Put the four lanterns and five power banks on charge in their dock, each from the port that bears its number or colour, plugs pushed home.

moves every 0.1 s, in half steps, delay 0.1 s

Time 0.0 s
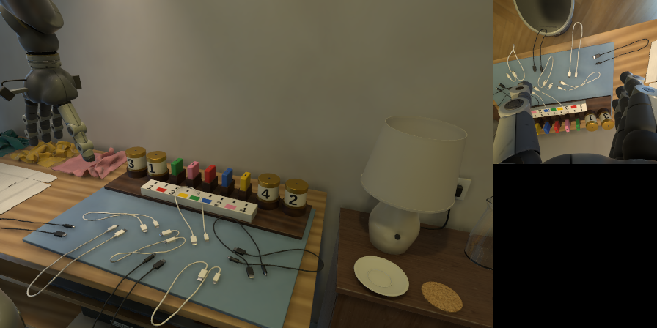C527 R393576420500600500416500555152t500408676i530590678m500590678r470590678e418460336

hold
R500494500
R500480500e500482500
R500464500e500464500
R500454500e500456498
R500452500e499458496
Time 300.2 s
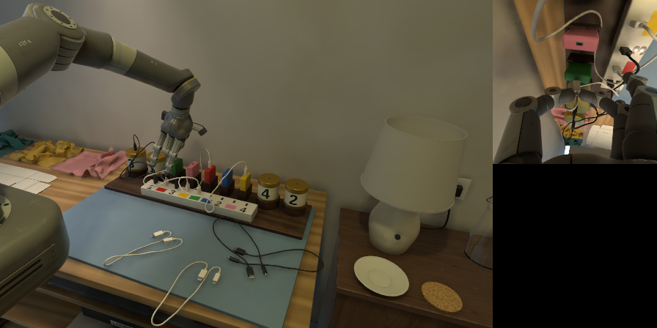C527 R438620508479595524465515408005t500489658i530594676m500517660r470594676e401517416

Rt500509495m500485492
Rt500511494m500482490
Rt500512492m500480488
Rt500514491m500477486
R502504502498500498500m500476485
R502506502497500493500
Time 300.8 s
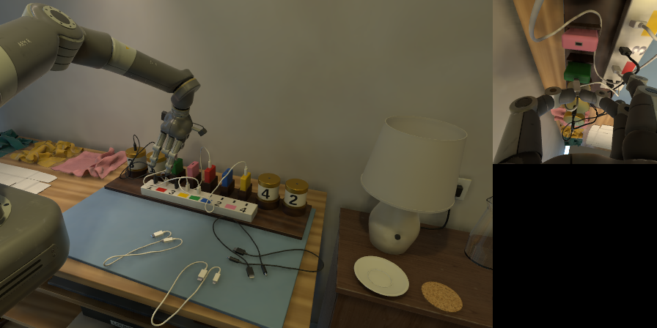C527 R438621507479595524465515408005t500489658i530594676m500517661r470594676e401517416

R502508502496502489500
R504508503495504485500
R506510501491504480500
R506512501487504479500
R506510501487502481500
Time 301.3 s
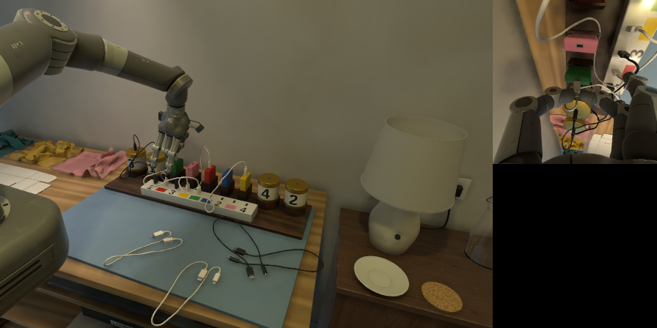C527 R439621508490598520465515407005t500489658i530594676m500517660r470594676e397520416

R510512500489502482500
R506512501494502489500
R500512502497502495500
R500512502
hold
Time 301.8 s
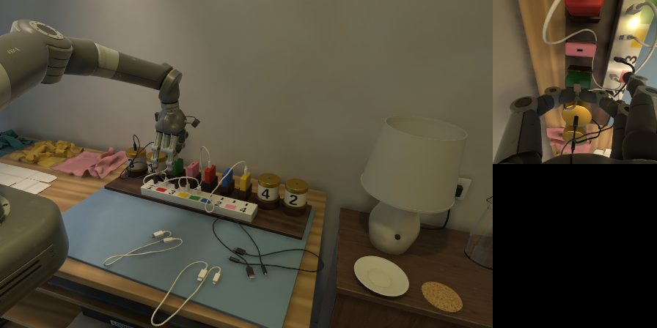C527 R439621508502599512465512407005t500489658i530594676m500517660r470594676e395524416

hold
R504514499t500520485i500502500m500468478r500501500
R504518499t500522483i500501500m500466475
R504522499m500465475
R504524499t500523483r500499500
R504526499
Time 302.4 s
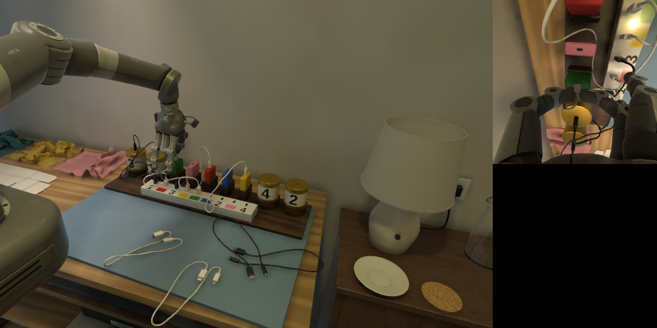C527 R439622508503599512465513407005t500489658i530595676m500518660r470595676e394525416

R504528499
R504526499
R502526498
R498526500
R496528501
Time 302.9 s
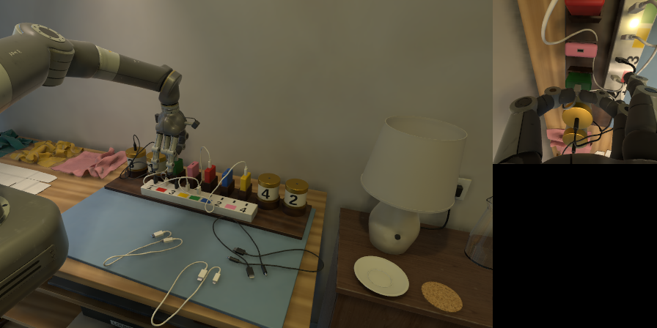C527 R439623509503599513465513407005t500489659i530595676m500517659r470594676e395526416

R498528500
R500528498
R505528497
R509530496
hold
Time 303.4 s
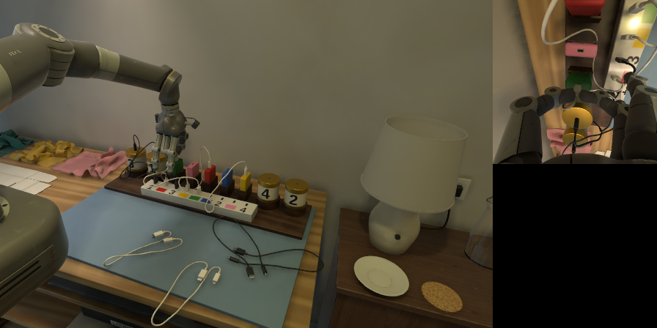C527 R440623509503599513465513407006t500489658i530595676m500517659r470594676e395526416

hold
hold
R503522496t500522483r500501500
R502516498t500515488i500507496m500473483r500508496
R500508500t500500496i500517491m500490495r500517491
R502500498t500489500i500522486m500503500r500526484
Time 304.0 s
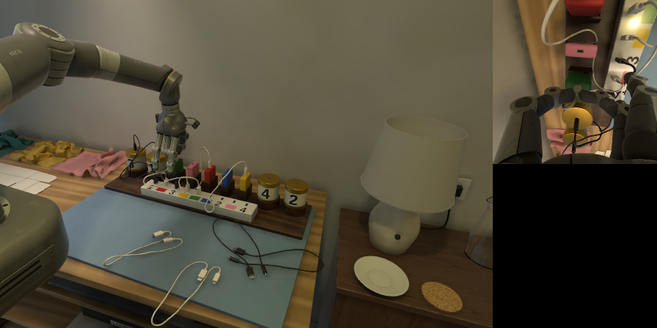C527 R440623508502599512465512407005t500488658i530597675m500517659r470596675e395525416

R513492496t500488500i500520486m500505501r500521486e498498500
R524480492t500488501i500514489m500508502r500513489e498492498
R529472487t500495500
R528470489m500502501r500504496
R519470493m500499500
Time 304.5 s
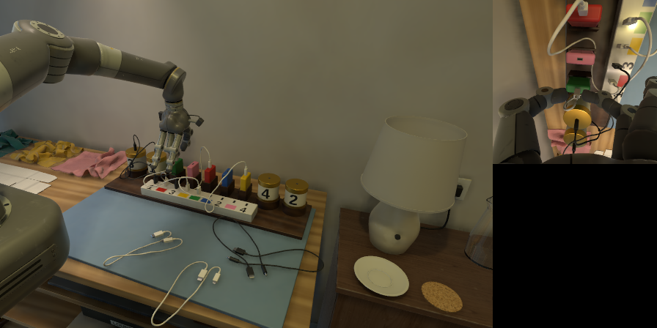C527 R444619507503599512465512407023t500476658i530623658m500522660r470620661e395523416

R509474497m500499500r500505496
R502484498r500505496
hold
hold
hold
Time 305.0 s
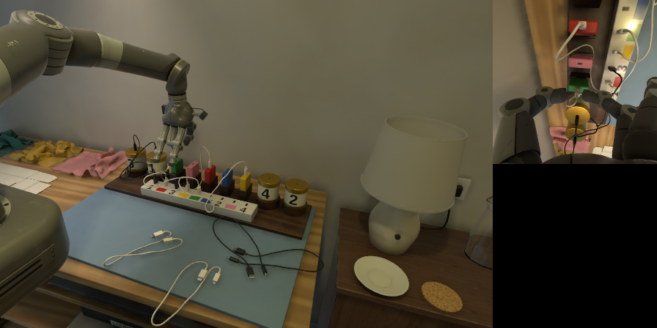C527 R447614506503599512465512407022t500476658i530624657m500522660r470624658e396520415

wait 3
R499486492
R499470482500504502500
R498456465497518508500
R499454447494532511500
R499464435494540513500
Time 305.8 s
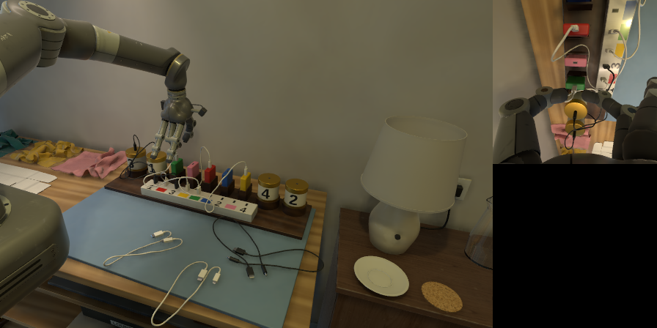C527 R446608501501599511459510409022t500476658i530624657m500522660r470624658e393514414

R499478427491546517500
R499490429489550516500
R500500433487550516500
R499506435485550516500
R501506439483550515500
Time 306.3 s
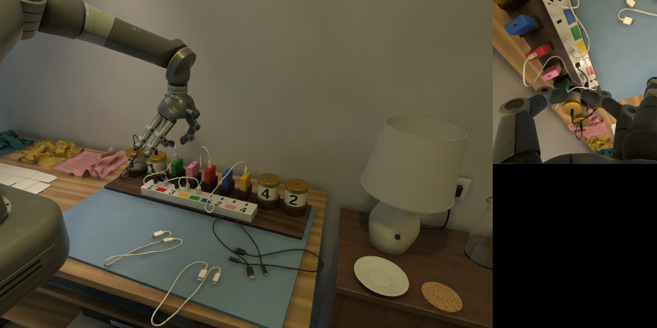C527 R446602483490599505424496435022t500476658i530624657m500522660r470624658e390501410

R500506441483548513500
R500504443483548513500
R498506443481548513500
R500504445480546511500e512492500
R502506445480546511500e512494500
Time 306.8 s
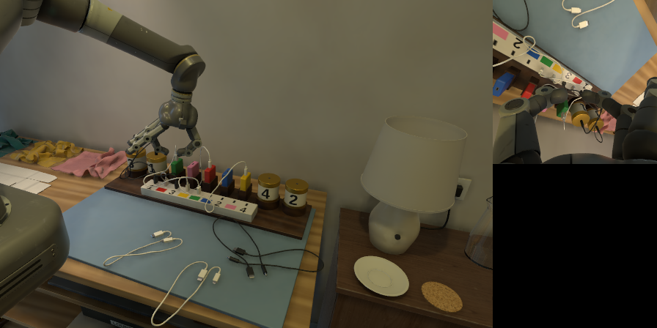C527 R445604466478598498404478480022t500476658i530624657m500522660r470624658e393495408

R500508445478548510500
R500510445478546510500
R499514447476546508500
R499524449474546508500
R500534453474544508500
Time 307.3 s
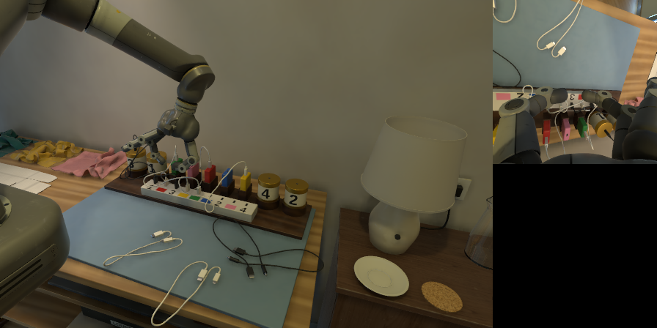C527 R445606451467594491409471529022t500476658i530624657m500522660r470624658e397493408

R501544460474544508500
R502554466473544505500
R500566476471544505500e531550522
R499574486471542505500e535560522
R500584490473538503500e539566521
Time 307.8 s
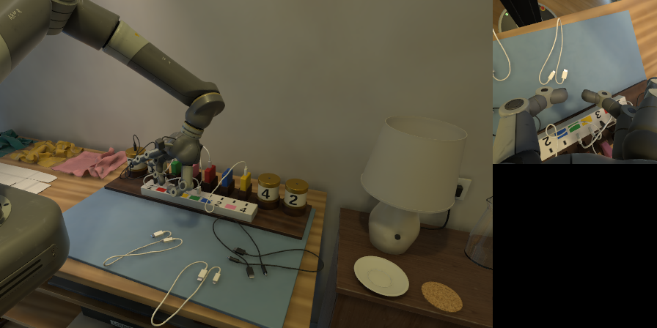C527 R445620440456588483433480572022t500476658i530624657m500522660r470624658e405501412

R503586492477532502500e538566517
R501574492487518502500e527554511
R499558494498506500500e511542508
R498536498
R500520498
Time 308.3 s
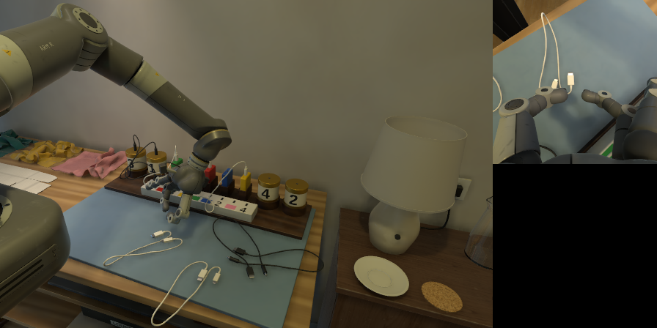C527 R445641438450584480452493588022t500476658i530624657m500522660r470624658e413518416

hold
R502502500
hold
hold
hold
hold
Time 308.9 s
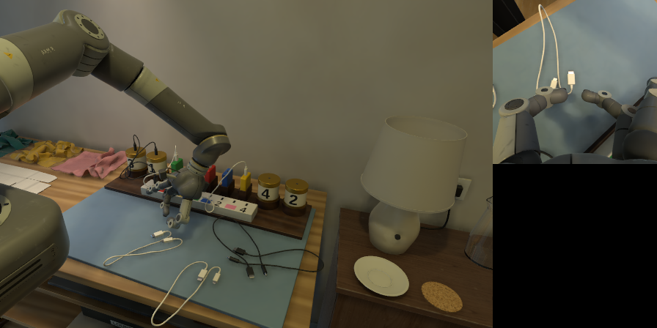C527 R445643438451585480452492587022t500476658i530624657m500522660r470624658e413520417

hold
R494506499500488500500
R489512496500476498500
R487514496500472498500
R488512498500470498500
R492512499500470498500
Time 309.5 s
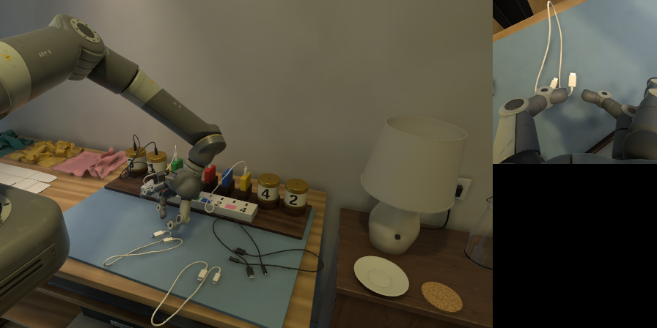C527 R443646437454585474440493580022t500476658i530624657m500522660r470624658e410522417

R490512498500470500500
R491512496500470502500
R490512498500472502500
R491518496498482500500
R492520497498490500500
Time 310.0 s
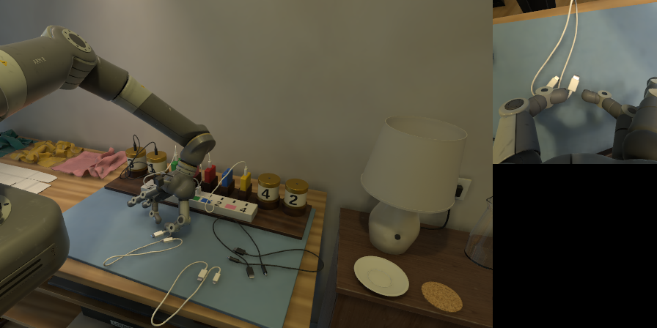C527 R441649436463585462420492559022t500476658i530624657m500522660r470624658e405527417

R496518499
R500514500
R498508502
R493504503
R491504504t500500501
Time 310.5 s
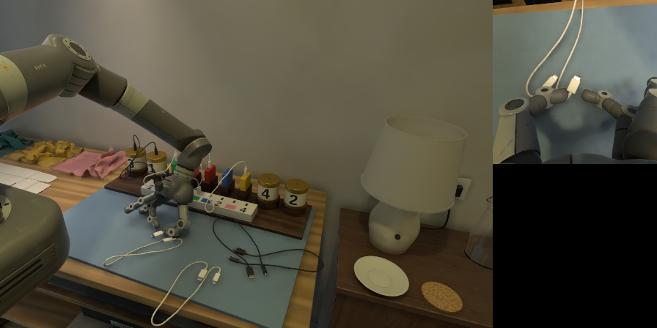C527 R440653436465584459417493555022t500476657i530624657m500522660r470624658e404531417

R489504504
Rt500501501
R493504503
hold
hold
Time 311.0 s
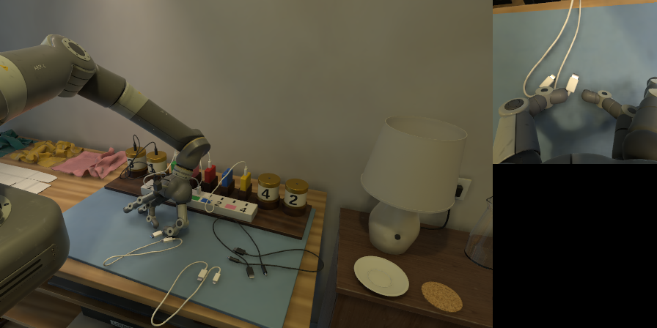C527 R439653437466585459417493555022t500476657i530624657m500522660r470624658e404531417

hold
R496500499t500501502
R498498498
R499500494
R497500491
R493500493
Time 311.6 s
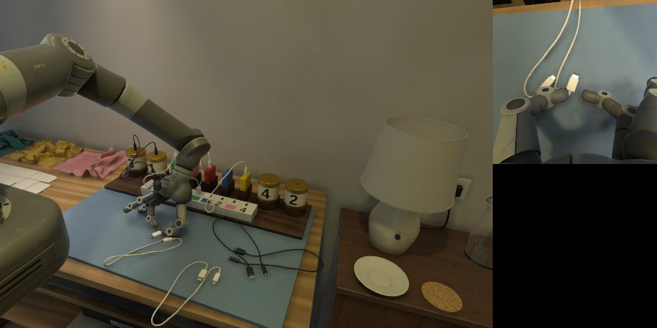C527 R439653436465585459417493555021t500478658i530624657m500522660r470624658e403531417

R491500496
R492502501t500499500
R493502505
R491502506t500499500
R489502506t500499500e490504498
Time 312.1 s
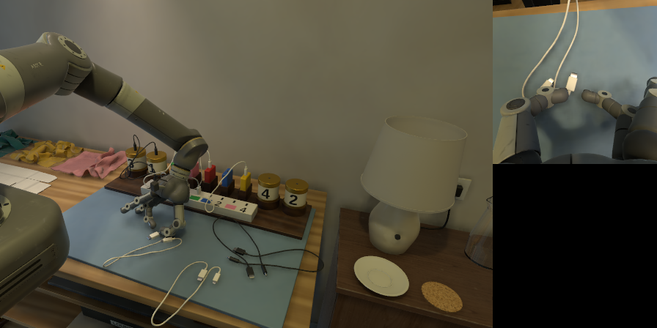C527 R437653436465585459417493555021t500477659i530624657m500522660r470624658e402530417

R491502506e492504499
R491502506e494502499
R493502505
hold
Rt500501500
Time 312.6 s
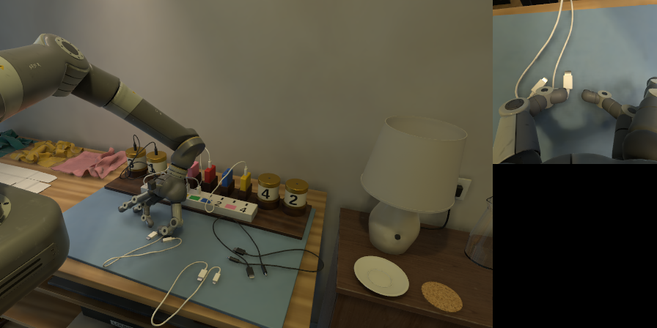C527 R435653437466585459417493555023t500476658i530624657m500522660r470624658e400531417

hold
hold
R500496500t500501500
R500492500
R501490496500494500500
R503492492500490500500
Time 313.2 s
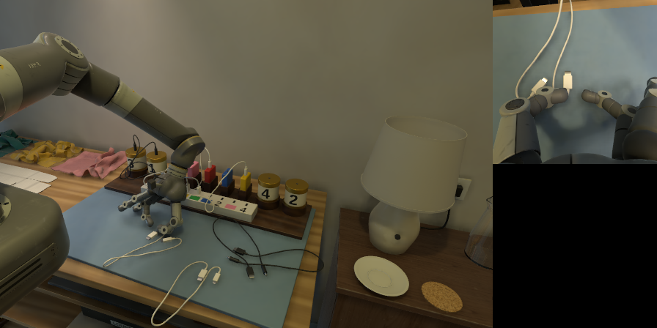C527 R434652437466585459417493555022t500477658i530624657m500522660r470624658e400530417

R504498491500492500500
R506502491
R505506493
R502508498
R500510500
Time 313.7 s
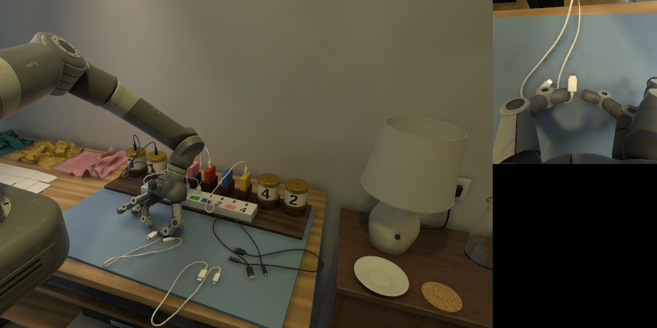C527 R435652435468584457414493551022t500477658i530624657m500522660r470624658e399530417

R500508500
R500504500
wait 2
Rt500499500r500502498
R500502500
Rr500500499
Rr500499500
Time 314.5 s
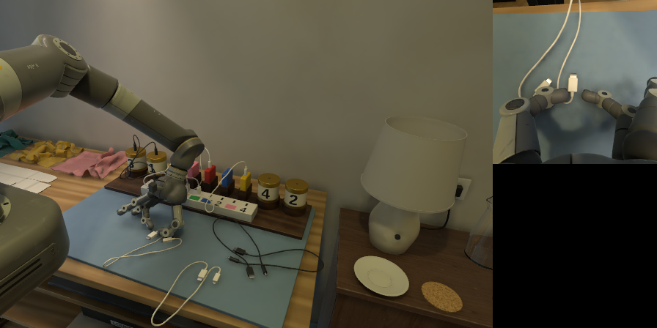C527 R435653435468585458414493551022t500477658i530624657m500522660r470623658e399531417

R500502500r500503497
R500502500500500500500r500504496
Rr500504495
Rt500504500m500496500r500503497
Rt500505500m500495500r500502498
R500502500m500495500
